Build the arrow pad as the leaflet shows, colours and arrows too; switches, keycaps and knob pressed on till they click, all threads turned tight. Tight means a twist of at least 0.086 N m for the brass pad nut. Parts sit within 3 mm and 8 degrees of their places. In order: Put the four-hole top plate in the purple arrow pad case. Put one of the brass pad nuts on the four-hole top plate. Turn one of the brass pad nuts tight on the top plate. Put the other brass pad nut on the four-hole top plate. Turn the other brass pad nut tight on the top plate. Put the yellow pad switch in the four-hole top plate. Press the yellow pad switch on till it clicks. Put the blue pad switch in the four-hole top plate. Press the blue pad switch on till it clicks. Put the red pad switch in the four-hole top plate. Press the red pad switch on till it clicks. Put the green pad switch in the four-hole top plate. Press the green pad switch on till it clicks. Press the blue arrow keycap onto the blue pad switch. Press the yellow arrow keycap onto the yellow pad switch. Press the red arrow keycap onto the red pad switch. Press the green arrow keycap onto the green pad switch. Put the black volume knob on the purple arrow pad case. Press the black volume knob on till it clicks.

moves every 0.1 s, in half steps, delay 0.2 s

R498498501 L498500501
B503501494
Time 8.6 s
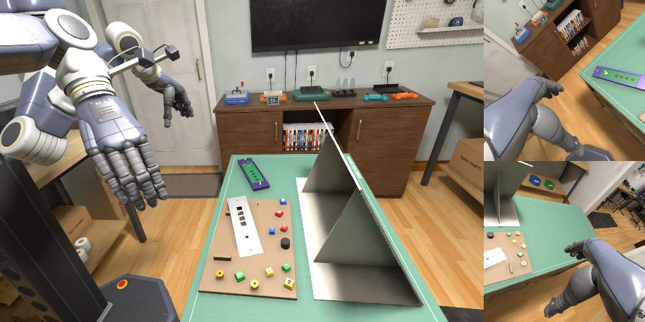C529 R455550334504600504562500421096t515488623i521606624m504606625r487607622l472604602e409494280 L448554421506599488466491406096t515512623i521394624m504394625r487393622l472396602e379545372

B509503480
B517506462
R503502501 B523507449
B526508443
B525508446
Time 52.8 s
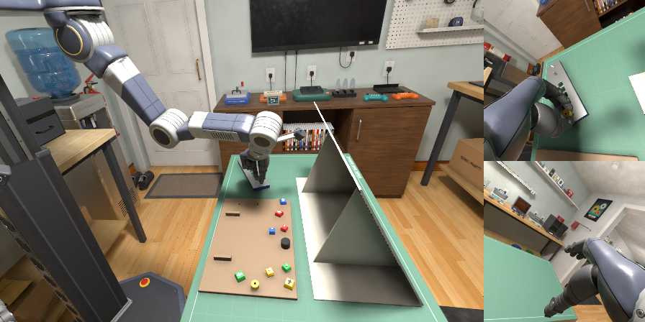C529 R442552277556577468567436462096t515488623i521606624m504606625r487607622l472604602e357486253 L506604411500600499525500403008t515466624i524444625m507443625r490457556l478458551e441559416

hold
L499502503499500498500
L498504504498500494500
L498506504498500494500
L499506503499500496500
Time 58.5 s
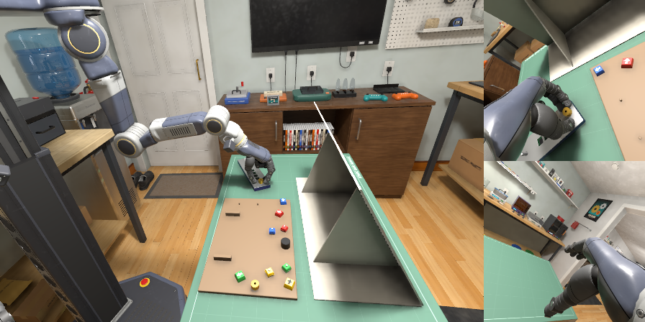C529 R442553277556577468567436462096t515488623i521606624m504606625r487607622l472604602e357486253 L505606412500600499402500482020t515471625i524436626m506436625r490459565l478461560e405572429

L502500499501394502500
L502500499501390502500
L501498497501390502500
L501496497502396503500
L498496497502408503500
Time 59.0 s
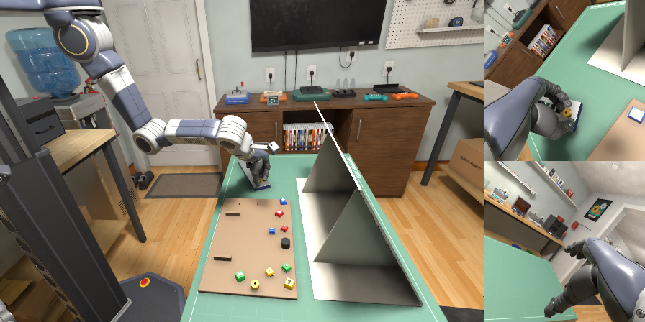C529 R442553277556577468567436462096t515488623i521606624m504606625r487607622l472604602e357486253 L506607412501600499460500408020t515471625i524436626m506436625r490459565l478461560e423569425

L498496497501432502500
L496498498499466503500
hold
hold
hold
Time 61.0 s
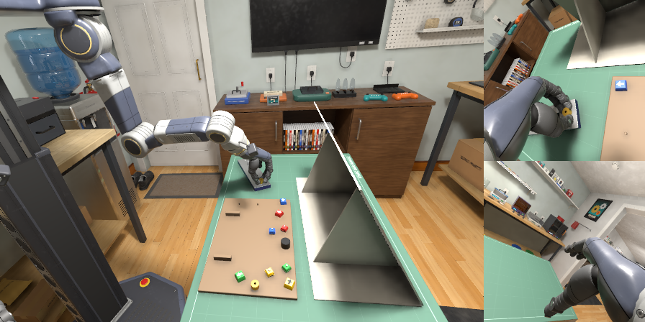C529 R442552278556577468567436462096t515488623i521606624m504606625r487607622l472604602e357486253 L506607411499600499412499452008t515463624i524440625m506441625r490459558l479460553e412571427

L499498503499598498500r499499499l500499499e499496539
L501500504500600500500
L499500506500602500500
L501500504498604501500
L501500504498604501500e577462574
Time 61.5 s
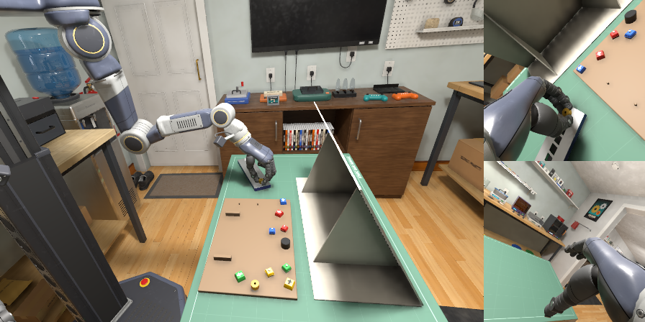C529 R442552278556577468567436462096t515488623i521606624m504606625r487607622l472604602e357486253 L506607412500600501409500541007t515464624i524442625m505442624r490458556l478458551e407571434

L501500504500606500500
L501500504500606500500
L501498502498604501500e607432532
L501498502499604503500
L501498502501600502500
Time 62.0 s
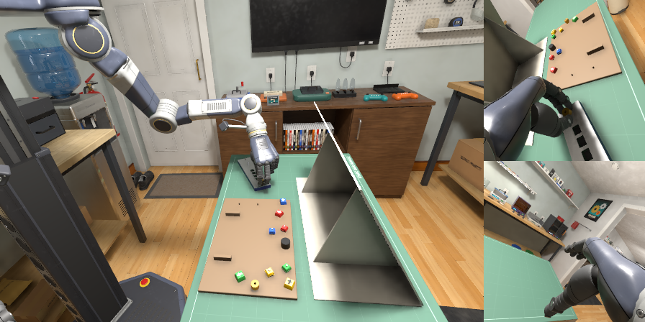C529 R442552277556577468567436462096t515488623i521606624m504606625r487607622l472604602e357486253 L506607412501600500484500599007t515464624i524441625m505442624r490458556l478458551e428561450

L500498500500580500500
L500498500500556500500
L497498499501530502500
hold
Lt499493498i499505498r500499499
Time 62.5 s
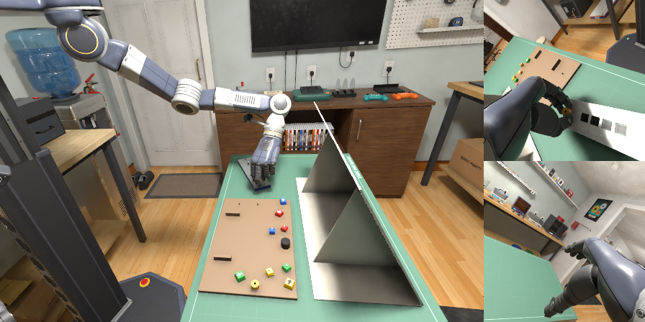C529 R442553277556577468567436462096t515488623i521606624m504606625r487607622l472604602e357486253 L507607412501600500553500585007t515463623i524441626m505442624r490458556l478458551e450545448

Lt499495499i499504499m501503499
L498498501
Li499503499
Lt500497499i500502499m500502499
L498498501500498500500t500500499i500500499m499500500
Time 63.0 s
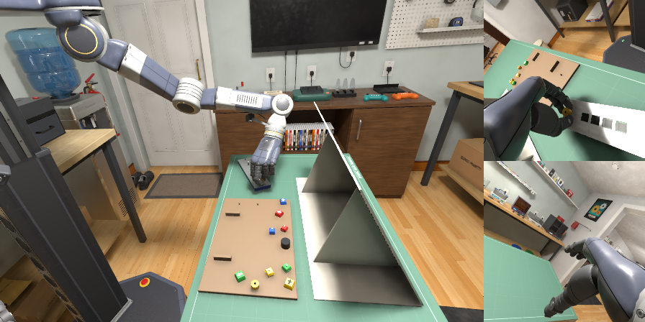C529 R442552277556577468567436462096t515488623i521606624m504606625r487607622l472604602e357486253 L507607412500600500554500584008t515464624i524441626m506441625r490457556l478458551e451544447

L498498501500496500500t500502500i500499500m499499500
L497500502500492500500t500503500i500497500m500497500
L496500501500472500500t500504500i500497500m500497499e478514517
L496498501500444500500t500503500m500497500
L496498501500418500500t500502500i500498500m500499500r500501502l500500501
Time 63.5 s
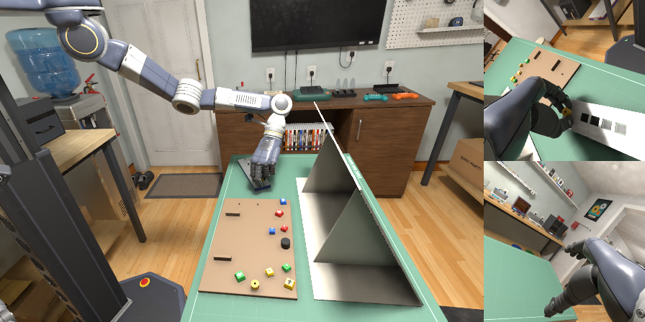C529 R442552278556577468567436462096t515488623i521606624m504606625r487607622l472604602e357486253 L507607412500600500549500587013t515466624i524438625m506439625r490457556l478458551e451545448

L496498501499402498500t500502500r500501504l501502503
L496498501499394498500m501499501r500503504l501503504
L496498501500392500500r500501505l501502506
L496498498500392500500t501501501i499500500e405554457
L498500497500392500500r500500502
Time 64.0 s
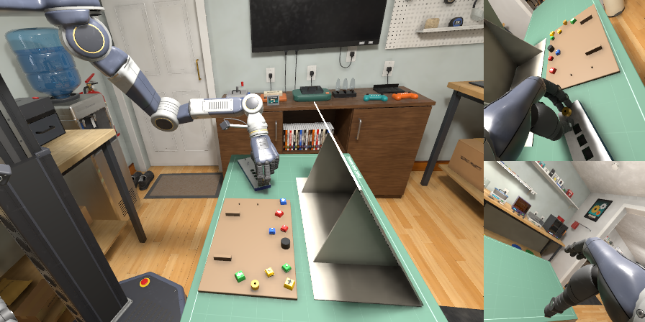C529 R442552278556577468567436462096t515488623i521606624m504606625r487607622l472604602e357486253 L506607413500600500467500594019t514470624i524436625m506436625r490460560l479461555e429560451

L498500497500394500500r500500502l500500502
L496498498502396499500r500500502
L498498497502398499500r500500502e465516437
L498500497503400501500r500500502e489508447
L496502498501402502500e512502463
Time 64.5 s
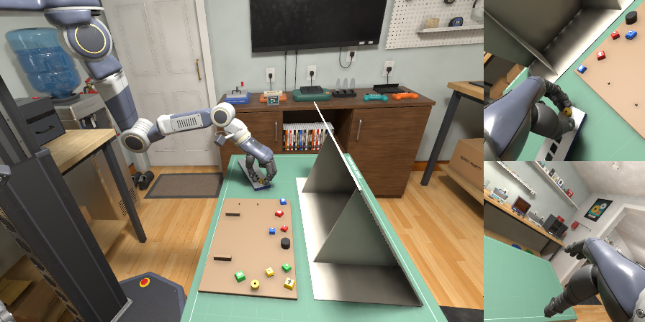C529 R442552277556577468567436462096t515488623i521606624m504606625r487607622l472604602e357486253 L506606412500600499403500523020t515471625i523436625m507436625r490460564l478461559e407571435

L499502498501400502500
L501502497503398501500
L502500499503394501500
L502500499501392502500
L501498497501392502500
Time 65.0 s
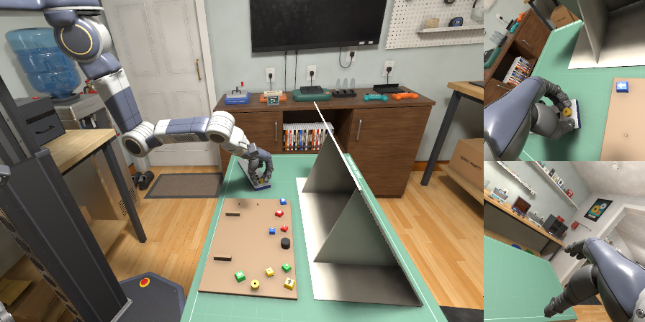C529 R442553277556577468567436462096t515488623i521606624m504606625r487607622l472604602e357486253 L506607411500600499425500434020t515471625i523436625m507436625r490460566l478461560e413571427

L499498498501394502500
L499498498502406503500
L498496497501426504500
L498496497499460503500
L497498499500488500500
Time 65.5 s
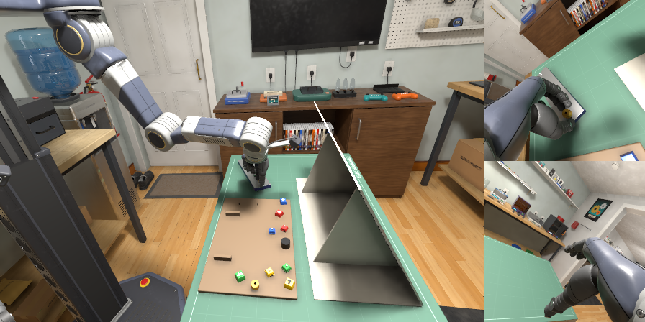C529 R442553277556577468567436462096t515488623i521606624m504606625r487607622l472604602e357486253 L507607411501600500509500400020t515471625i523436625m507436625r490460566l478461560e436562418

hold
hold
Lt500494500i500505500m500505500
hold
Li500505500m500505500
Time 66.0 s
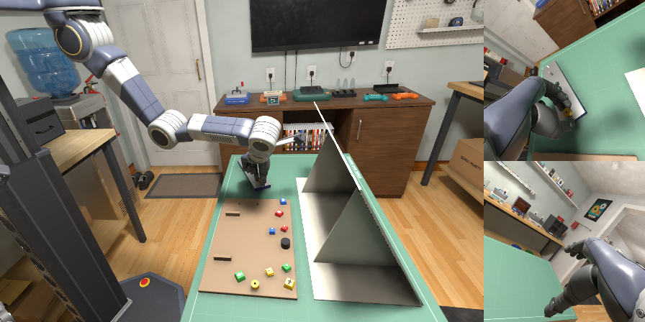C529 R442552277556577468567436462096t515488623i521606624m504606625r487607622l472604602e357486253 L506606411500600500521500402020t515470625i523436625m507436625r490460566l478461560e440560415

Lt500497499i500501499m500501499
L498498501500506500500t500493497i500503498m500502498r500500498l501499498
L498500501500526500500t501490496i499504498m499504497r500500497
L499498503500548500500i499505499l501500497
L498498504500576500500t501491497m500504499r500500497l500500497
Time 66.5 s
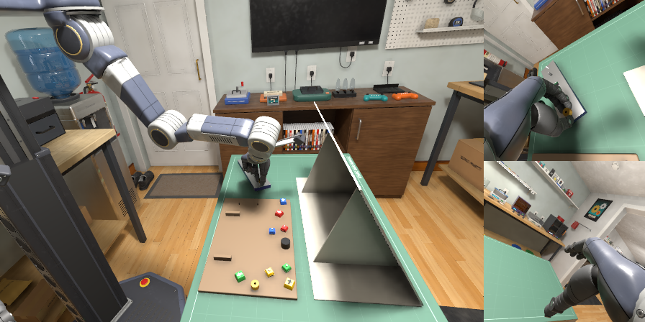C529 R442553277556577468567436462096t515488623i521606624m504606625r487607622l472604602e357486253 L506607411500600500516500401009t515464624i524440625m507441625r490460565l479461558e440560416

L498498504500596500500i499505499r500500497
L495498503500602500500t500490497i499506498m500504499r500500497l500500498
L497500502500604500500r500500497l501499498
L497500502500604500500l501499498
L497500502499604498500r500499497l500499498
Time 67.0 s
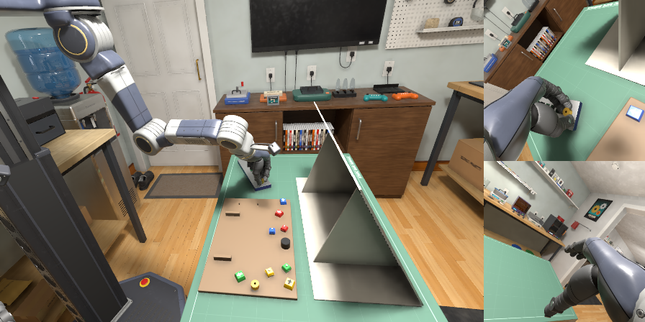C529 R442552278556577468567436462096t515488623i521606624m504606625r487607622l472604602e357486253 L506607411499600500441500420008t516464624i524440625m506442625r490460560l479460555e423568424

L497500502499600498500l500500498e442508510
L498498504499596498500e470502520
L499498503497596499500r500499499l500499499e495498532
L499500503497596499500
L499500503499598498500e535488549
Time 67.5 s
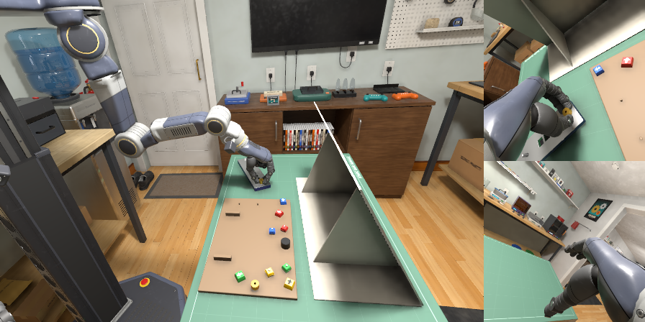C529 R442553277556577468567436462096t515488623i521606624m504606625r487607622l472604602e357486253 L506607412499600501400499501008t516464624i524440625m506442625r490459557l479460552e406572429

L499498503500602500500r499499499
L501500504500604500500
L501500502498604501500
L501498502498604501500
L501498502498606501500
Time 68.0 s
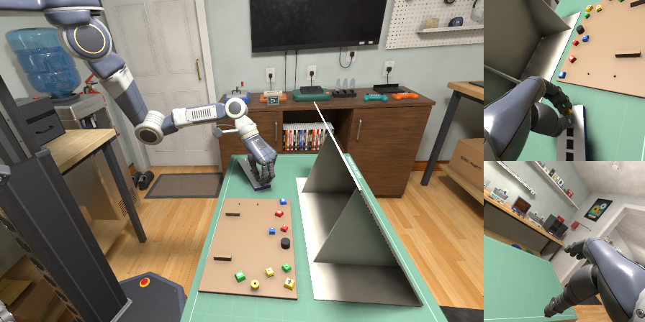C529 R442552277556577468567436462096t515488623i521606624m504606625r487607622l472604602e357486253 L506607412500600501442499582008t515464624i524441625m506442624r490458556l478458551e416568443

L501500502500606500500e608426522
L500498500500604500500
L500498500500586500500
L500498500498562501500
L498496501500536500500
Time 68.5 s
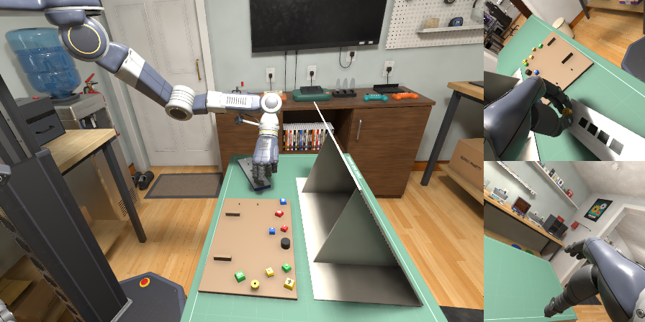C529 R442552278556577468567436462096t515488623i521606624m504606625r487607622l472604602e357486253 L507607412500600500535500594008t516463624i524440625m506442625r490458556l478458551e443551451

L498498501
hold
Lt499491497r500499500
Lt499492497i499505498m500503498
Lt500497499i500502499m500501499
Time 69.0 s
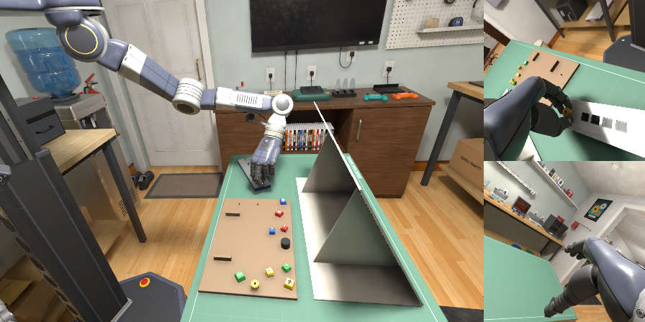C529 R442552278556577468567436462096t515488623i521606624m504606625r487607622l472604602e357486253 L507607412500600500554500584008t516463624i524440625m506442625r490458556l478458551e451545447

L498498501500498500500t501500500i500499500m500499500r500501500
L498498501500496500500t501502500i500498500m500498500
L497498502500490500500t500503500i500497500m500497500
L496498501500466500500t500503500i500497500
L496500501500438500500m500498500e444538527
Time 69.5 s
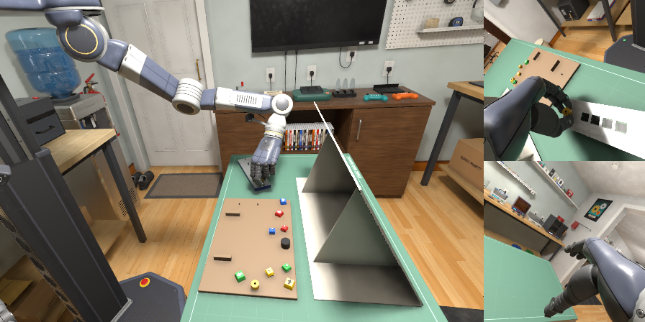C529 R442552278556577468567436462096t515488623i521606624m504606625r487607622l472604602e357486253 L507607412500600500552500585011t516465624i524438625m506439625r490458556l478458551e451545447

L496500501500414500500t500502500i499500500r500501502l500501501
L496498501500400500500t500503500m500499500r500501504l501503503
L496498501499394498500i500500501l501502505
L494498499499392498500m500499501r500501506l500501503
L496498498500390500500l500500502
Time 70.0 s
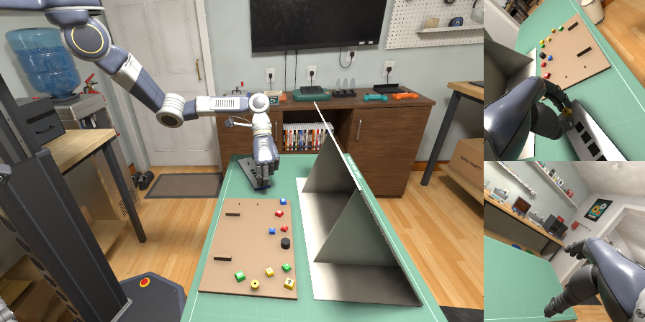C529 R442552278556577468567436462096t515488623i521606624m504606625r487607622l472604602e357486253 L507607413500600500484499599018t515469624i523436625m506437625r490459559l479461553e434557452

L498498497500390500500i500500499r500500504l501501502
L498498497500394500500r500500502l501501502
L498498497500396500500t500501501r500500502
L499500498502398499500l500500501e471514445
L497502499503402501500e494508454
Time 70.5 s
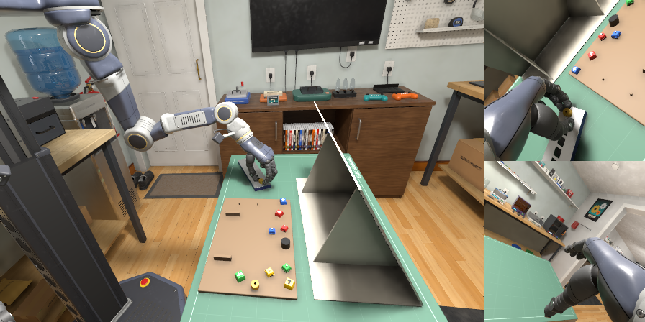C529 R442553277556577468567436462096t515488623i521606624m504606625r487607622l472604602e357486253 L506606412500600499407500537019t515470624i524436625m506436626r490460565l479462558e409570437

L496502498501402502500l500499501e518502469
L498502497503398501500
L501502497503396501500l500499501
L502500499501392502500
L502498499501392502500
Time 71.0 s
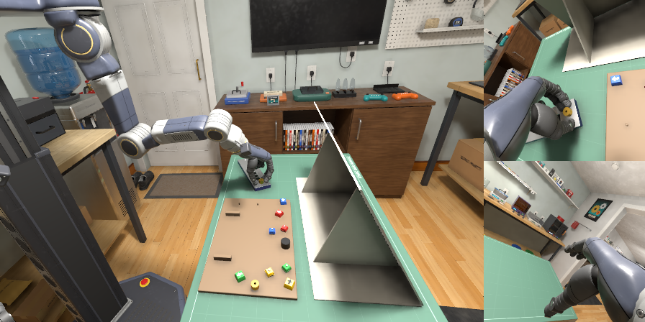C529 R442553277556577468567436462096t515488623i521606624m504606625r487607622l472604602e357486253 L506607412500600499416500446020t515471625i524436625m506436626r490460566l479461559e409572427

L502498499501392502500
L501498497502396503500
L499496496502406503500
L498496497501432502500
L496498498498468501500
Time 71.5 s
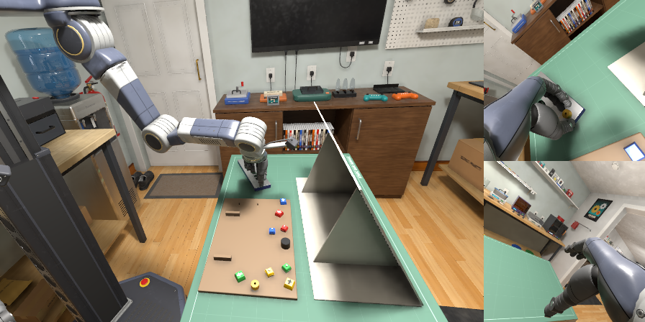C529 R442553277556577468567436462096t515488623i521606624m504606625r487607622l472604602e357486253 L507607412501600500499500400020t515471625i524436625m506436626r490460566l478461559e433564419

L496498501498492501500
L497498502
hold
Lt500494500i500503501m500505500
hold
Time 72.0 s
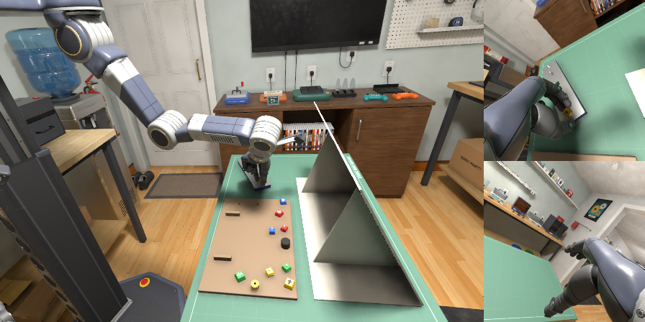C529 R442552277556577468567436462096t515488623i521606624m504606625r487607622l472604602e357486253 L506606411500600500522500402020t515471625i524436625m506436626r490460566l478461559e440560415

Lt500494500i500505500m500505500
Lt500496499i500503499m500502499
L498500501500508500500t500493498i499504499m500504498r500500498l501500499
L498500501500528500500t500492497m500504498r500500497l501500497
L497498502500556500500
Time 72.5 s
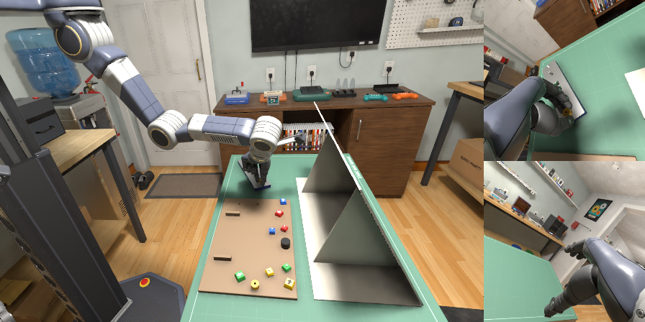C529 R442553277556577468567436462096t515488623i521606624m504606625r487607622l472604602e357486253 L507606411500600500521500402010t515465625i524440625m506441625r490460566l478461559e440560415

L498498504500582500500t500492497i500504498r500500497l501500497
L498500504500598500500t500491497i500505498m500505498r500500497
L497500502499604498500t500489497i499505498l500500498
L497498502499606498500t501488496i499505499m500505498r500500497l500500498
L497498502500606500500l500500498
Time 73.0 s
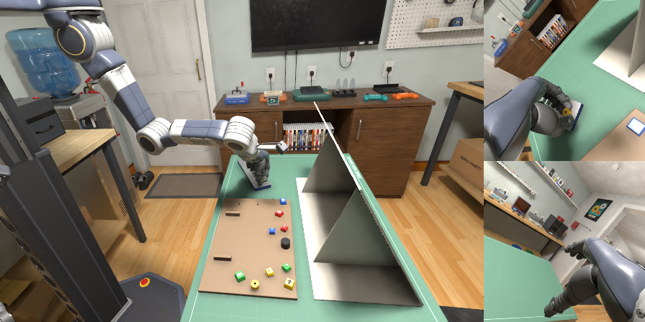C529 R442553277556577469567436462096t515488623i521606624m504606625r487607622l472604602e357486253 L506607411499600500455500411008t515464624i524441625m506442625r490460561l479461555e427567422

L497500502500604500500i499506498r500499497l500499498
L498500504499598498500t500489497i499507498l500499498e448506512
L499498503499596498500e475500524
L499498503499598498500r500499499l500499499e499496539
L499500503499600498500t500490497i498506498l500499499
